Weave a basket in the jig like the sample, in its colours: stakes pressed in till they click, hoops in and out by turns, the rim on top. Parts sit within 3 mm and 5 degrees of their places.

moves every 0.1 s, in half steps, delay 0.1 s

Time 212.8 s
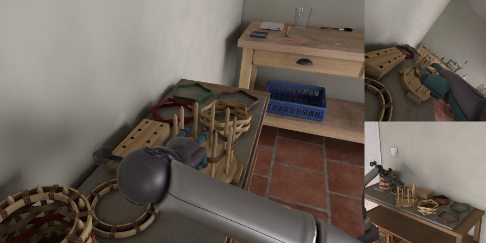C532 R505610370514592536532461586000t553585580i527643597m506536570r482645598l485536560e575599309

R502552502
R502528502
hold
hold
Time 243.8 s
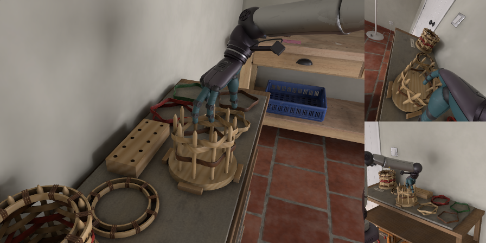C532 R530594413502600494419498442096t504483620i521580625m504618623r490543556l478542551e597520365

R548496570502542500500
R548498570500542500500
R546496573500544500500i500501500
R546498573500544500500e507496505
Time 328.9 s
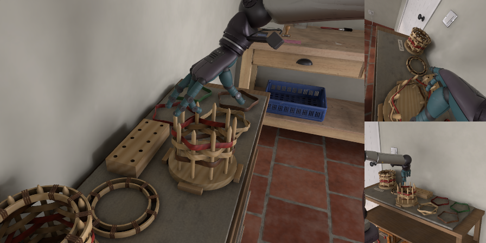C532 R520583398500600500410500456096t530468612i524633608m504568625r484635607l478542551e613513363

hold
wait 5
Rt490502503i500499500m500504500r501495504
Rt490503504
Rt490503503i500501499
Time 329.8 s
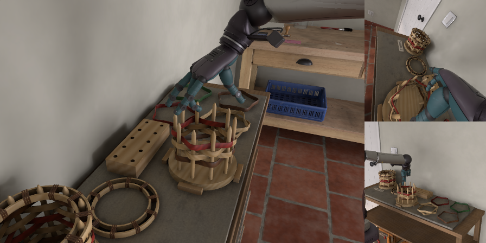C532 R520582398500600500410500456096t528469613i525632609m504568625r484634608l478542551e614513363

Rt494502501
hold
Rt498500500
hold
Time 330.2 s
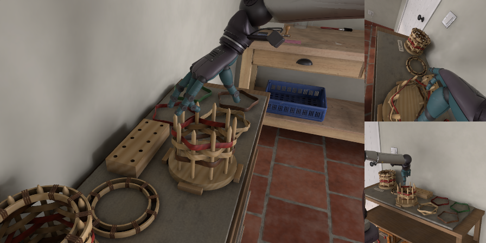C532 R520582398500600500410500456096t517472616i524630610m504572625r485630611l478542551e614513363

Ri500502498
hold
hold
R504500501500490500500
R506500503498480500500
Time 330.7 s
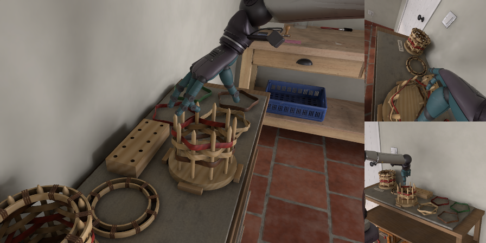C532 R520582398500600500411500455096t516472616i524629611m504572625r485630611l478542551e614513363

R507502507496468501500
R509504507494462501500
R509506507494458499500
R509504507494456499500
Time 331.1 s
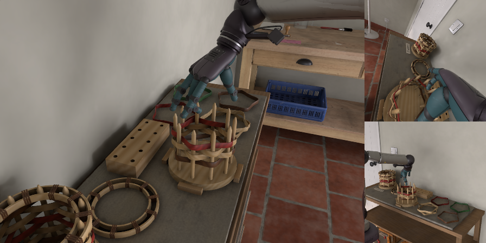C532 R521583398500600498420499439096t516472616i524629611m504572625r485630611l478542551e609514365

R509504507494454499500
R509506509492454501500
R507508507492456501500
R507512507494460501500e455524522
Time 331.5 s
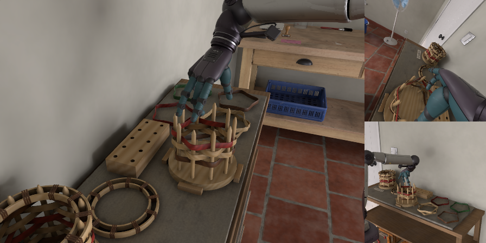C532 R522584399501600494440496420096t516472616i524629611m504572625r485630611l478542551e602517369

R507524505496470499500e461522513
R506538503498480500500
R504550501
R504558501
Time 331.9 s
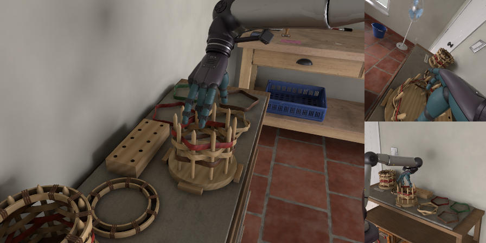C532 R523590400502600493455494411096t516472616i524629611m504572625r485630611l478542551e594521373

R502558500
R502554502
R502536500
R502518502500500500500
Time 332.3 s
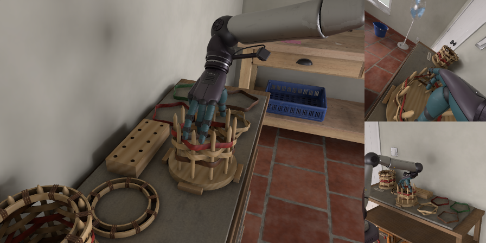C532 R523599400502600492455494411096t516472616i524629611m504572625r485630611l478542551e593523373

hold
hold
R502498500
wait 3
R504498499
hold
hold
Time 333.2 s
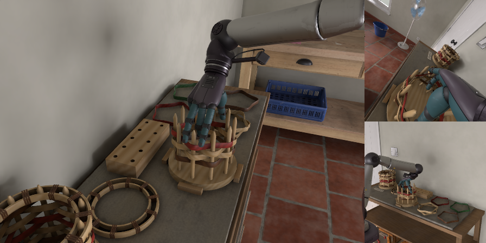C532 R523600400502600492455494411096t516472616i524629611m504572625r485630611l478542551e592523373

hold
R502500500
R502502500
R502506500
R502510500
R502510502
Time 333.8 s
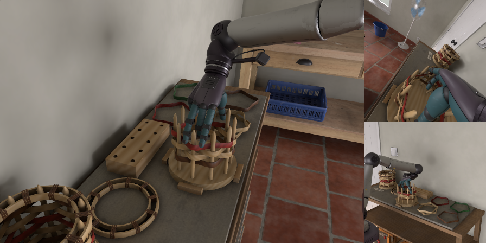C532 R523600400502600492455494411096t516472616i524629611m504572625r485630611l478542551e592523373

R502510502
R502510502
Rr500499500
Ri501505495r500500499
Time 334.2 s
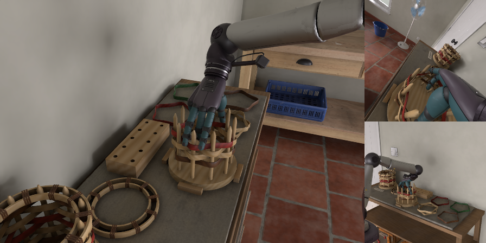C532 R523602400502600492455494411096t516472616i524629611m504572625r485631611l478542551e591523373

Ri501506495r500500498
Rr501499500
Ri500504496r501498501
Ri499498501r502497503
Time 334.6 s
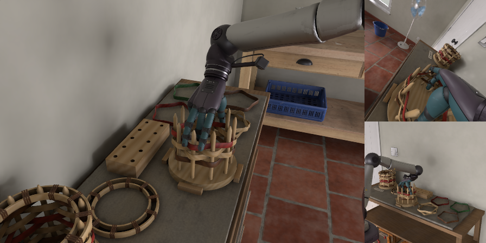C532 R523603400502600492455494411096t516472616i525635607m504572625r485631609l478542551e591524374

Rr502496505
Rr501494506
Ri501506495
Rt500502501r501493504
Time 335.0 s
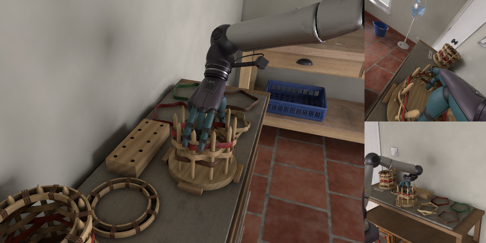C532 R523603400502600492455494411096t516472616i524630611m504572625r485630612l478542551e591523374

Rt500505503r501496502
Rt501508504i500499501r501500499
Rt502501501i499490508r501496502
Rt503509504r502494503
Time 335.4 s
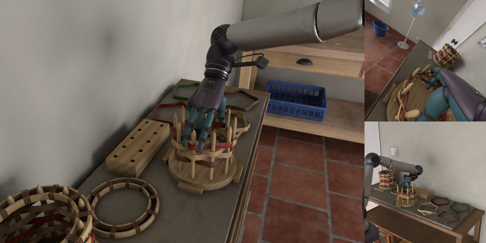C532 R523603400502600493455494411096t516474617i525636606m504572625r485630611l478542551e591523374

Rt502514506i499493505r502490505
Rt502521507i498492505r503487507
Rt502524508i497489507r503485508
Ri496491506r504487508
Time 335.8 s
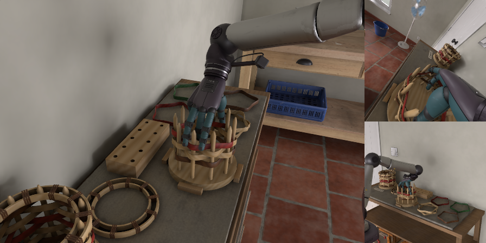C532 R523602400502600493455495411096t518476618i525628612m504572625r484628611l478542551e591523374

Ri495492505r504488507
hold
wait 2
R502508498502502498500
R502510498504502497500
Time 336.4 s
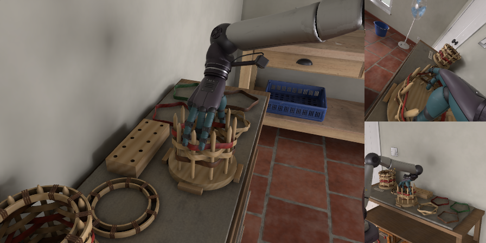C532 R523602400503600493455495411096t519476619i524628612m504572625r484628612l478542551e591524373

R502514498507502495500
R502516498509502495500e492504485
R502520498511502494500
R502522498511502492500
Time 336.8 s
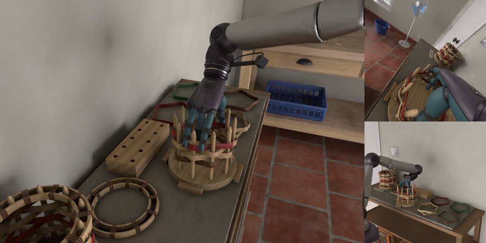C532 R523603400503600496455498411096t519477619i524629611m504572625r484629611l478542551e591524373

R502524498513502492500i499496503r502496503
R500524498513502490500i498491506r504493505
R502522498i496486509r507489507
R501522496i494485510r508486508
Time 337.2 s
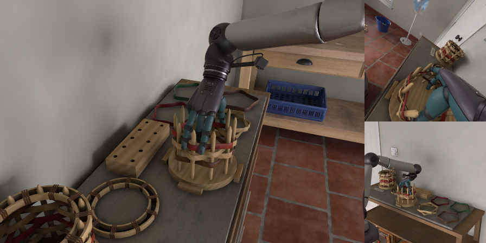C532 R523604400505600500455503411096t519478619i526631610m504572625r483631610l478542551e591524371

R502520498r510484509
R502520498505500495500r511484508
hold
hold
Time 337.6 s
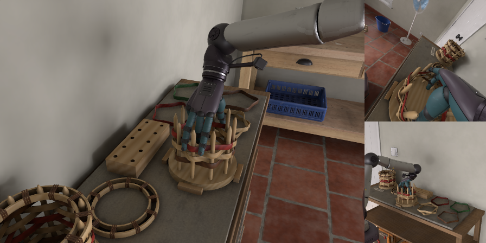C532 R523604400506600500455503411096t520476618i526630611m504572625r484628611l478542551e590524371

hold
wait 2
R504522499509500495500
R504526499511500492500
R504530499513500490500
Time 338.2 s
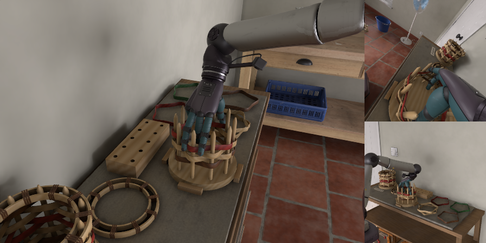C532 R522604400506600501455503411096t520476618i527629611m504572625r484628612l478542551e590524371

R504532499515500488500
R504536499517500488500
R502536502
R504534501515500490500
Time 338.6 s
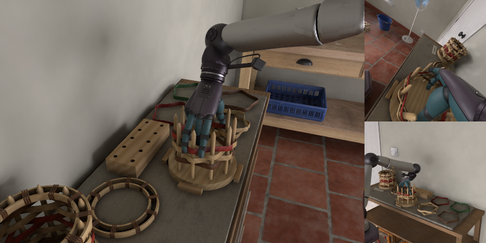C532 R522605400509600504455508411096t521476618i527630611m504572625r485628612l478542551e590524370

R504532501
hold
hold
hold
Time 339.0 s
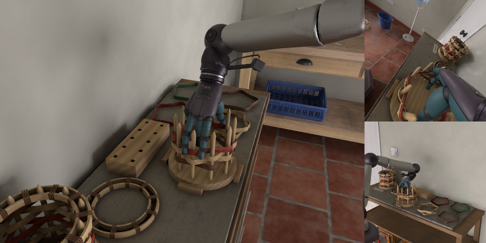C532 R522605400509599506455509411096t521476618i528630611m504572625r485628612l478542551e589524369

hold
hold
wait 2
R502534502509500491500
R502536502509500489500
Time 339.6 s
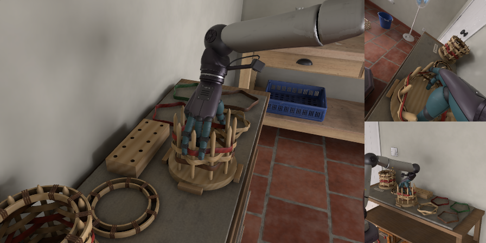C532 R522605400510599506455510411096t521476618i528630611m504572625r485628612l478542551e589524369

R502540502510500487500
R502544502510500487500
R502546502510500487500
R502548502510500487500
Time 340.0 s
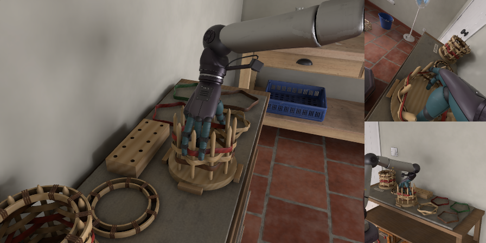C532 R522606400512599506456511411096t521475618i529630611m504572625r485628611l478542551e588525369

hold
R504542503509502489500r500497503
Rr499495505
R503530504507502493500
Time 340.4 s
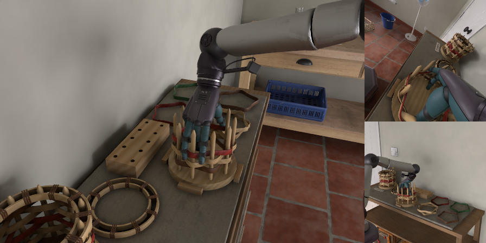C532 R522608399515599508456513411096t522474617i529629611m504572625r485629611l478542551e587526369

Rr503492507
R503528506r506487508
hold
hold
hold
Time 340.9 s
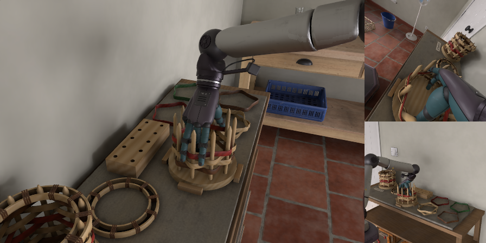C532 R522609399515599508457514411096t521473617i528629611m504572625r482630611l478542551e587526369

R503530506
R503534506
R503538506
R504542503
R504544503505502495500
R504542503
R505542505
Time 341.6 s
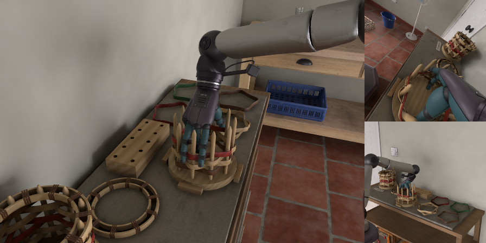C532 R522610399515599509457515411096t521473617i528629611m504572625r482630611l478542551e587526369

hold
R505536505503504496500
hold
hold
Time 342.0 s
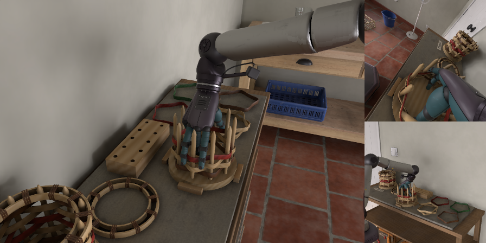C532 R522611399515598510457516411096t521472616i528628612m504572625r482629611l478542551e586526368

R503528506
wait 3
R503526506
R503530506
R503532506
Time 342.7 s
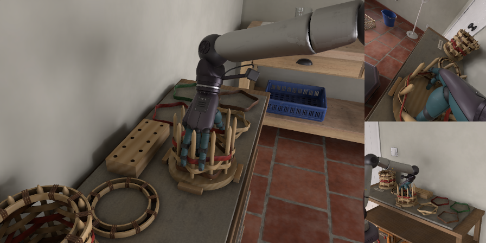C532 R523612399515598511457517411096t521472616i528628612m504572625r482629611l478542551e586527368

R505534505500504500500
R505536505
R505538505
R503540506
R503542506e485512496
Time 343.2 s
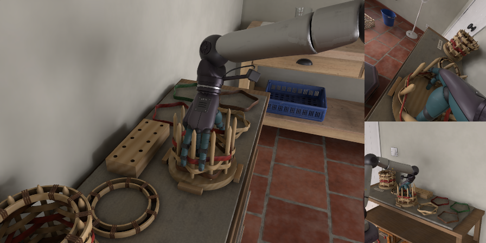C532 R523612399514598511457516411096t521472616i528628612m504572625r482629611l478542551e587526368

R503544506500504498500e485512496
R505544505
hold
hold
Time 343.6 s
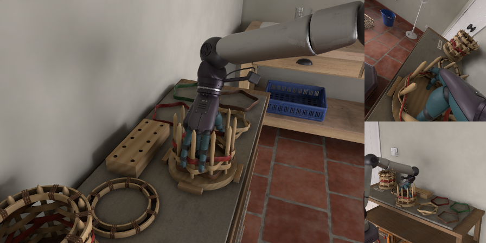C532 R522613399513599510456514411096t521472616i528628612m504572625r482629611l478542551e586527368

hold
hold
hold
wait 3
R505534505
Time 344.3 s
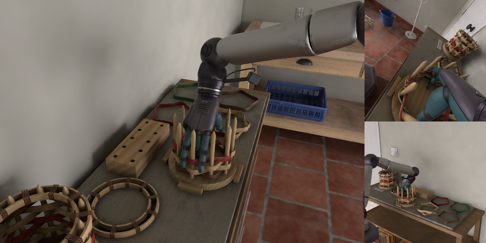C532 R522614399513599509456514411096t521472616i528628612m504572625r482629611l478542551e586527368

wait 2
R504524503502502498500
R504514501
R504506501500500500500
R502498500
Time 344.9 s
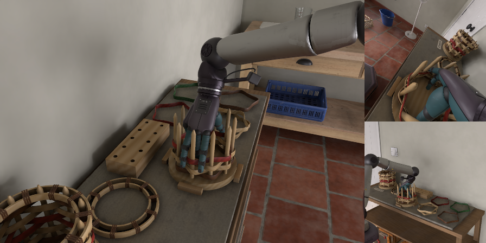C532 R522613399513599510456514412096t521472616i528628612m504572625r482629612l478542551e586527368

R502498500
hold
hold
Rt499516505i494493504r507493504
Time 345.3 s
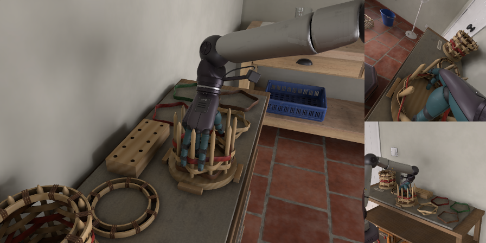C532 R522612398514598511456516411096t521481621i525622616m504572625r482624615l478542551e587526367

Rt499514504i493494503r507494503
hold
Rt498493497i502509494r497514490
Rt498489494i504509493m499499500r497515489
Rt497487493i505510493r496514488
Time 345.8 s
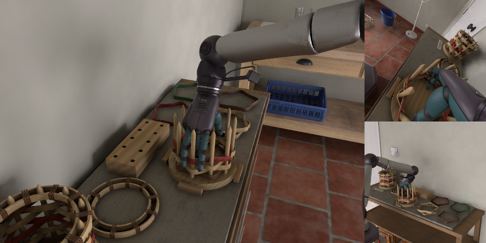C532 R522612398514598511456516411096t520481621i526628612m504571625r481634608l478542551e587526367

R505506507t498487493i503510491
Ri500506495m500502501r501500500
Rt499488493i498502498m500505501r501497503
Rt500488493i498499501m501506501r501497504
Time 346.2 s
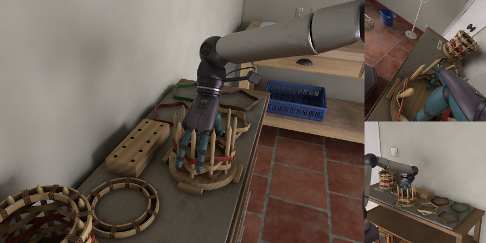C532 R522612398514599510456515411096t519480620i529636605m504570625r480639603l478542551e587526367

Rt502487493m501507501
Rt500487493i500499501m501507500
Rt496487492
Rt494486492m500506499r500499500
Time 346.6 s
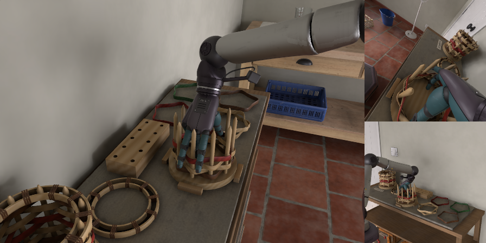C532 R522612398514598511456516412096t519481620i527635606m505571625r480637606l478542551e587526367

Rt496486491m499506499
Rt497486492m498506499
R505504507t496487493m498506500
Rt495487493m499496502
Rt497498499m500492501
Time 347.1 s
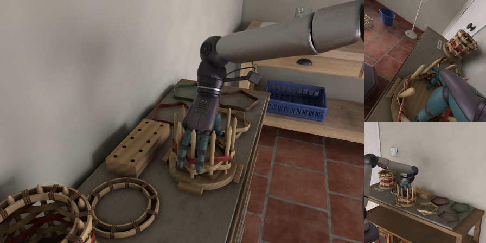C532 R522612398514598511456516412096t517481620i528634607m504570624r480636606l478542551e587526367

Rt496505502m500492502
Rt496508503m501491501
Rt496506502m501494500
Rm501497499
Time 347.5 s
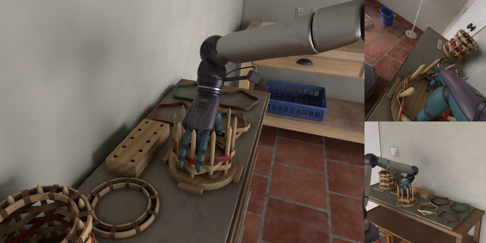C532 R522612399514598511456516412096t517482621i528634607m503562627r480636606l478542551e587526367

Rm500500499
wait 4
R503504504
R503502504
R503500504
R503498504
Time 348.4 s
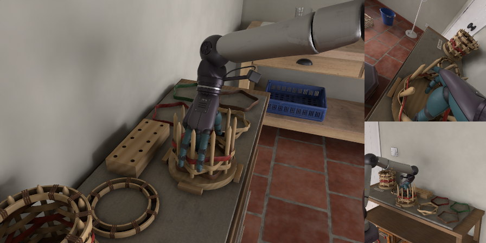C532 R522612399514598511456516412096t516483621i528634607m504560626r480636606l478542551e587526367

hold
hold
hold
R502500502
